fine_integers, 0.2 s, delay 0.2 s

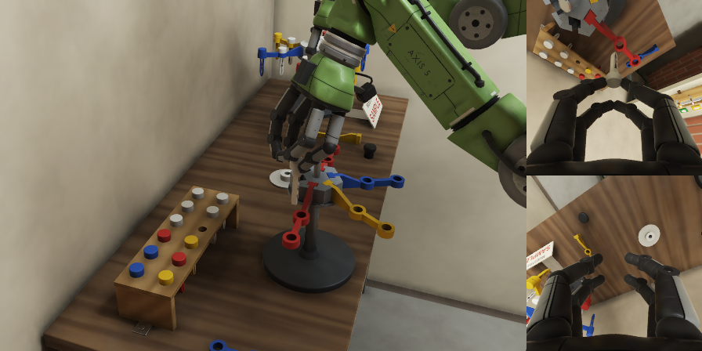R 462 -314 235, 0 0 -100, 45 89 0, 29, tips 18 -23 146, 18 22 146, -18 23 146, -18 -23 146. L 427 164 270, 31 29 -90, -70 72 -1, 17, tips 18 15 146, 18 -18 146, -18 -6 143, -18 6 142. Base. Camera 273 814 647, 24 -82 -52, -95 -30 3
46199,-31411,23509,7210,30568,59,2930,1833,-2284,14641,1842,2246,14622,-1842,2271,14637,-1842,-2267,14646,42662,16421,27042,-10255,25205,2206,1667,1830,1501,14650,1842,-1766,14627,-1842,-602,14256,-1842,579,14215,0,0,0

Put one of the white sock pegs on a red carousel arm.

46343,-31428,23419,7208,30559,51,2940,1832,-2297,14614,1842,2270,14606,-1842,2214,14656,-1842,-2333,14585,41555,16558,25864,-10305,25285,2342,182,1830,803,14350,1742,-768,14278,-1842,-803,14307,-1842,887,14318,15,-8,0
